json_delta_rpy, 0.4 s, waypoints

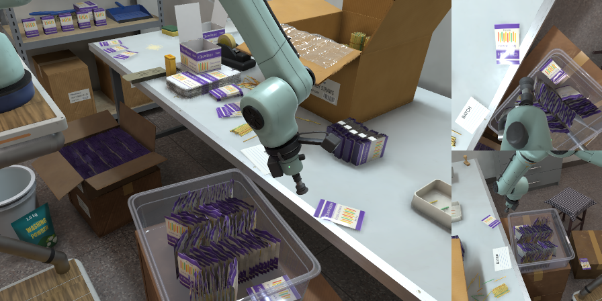R 711 -551 835, 28 -30 -91, -74 -67 -1, 40. Camera 234 -959 1328, 48 68 -55, 82 -58 0

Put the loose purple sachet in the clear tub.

{"arm": {"position": {"x": 81.5, "y": -33.9, "z": -34.8}, "rotation": {"roll": 3.6, "pitch": 3.3, "yaw": 2.9}}}
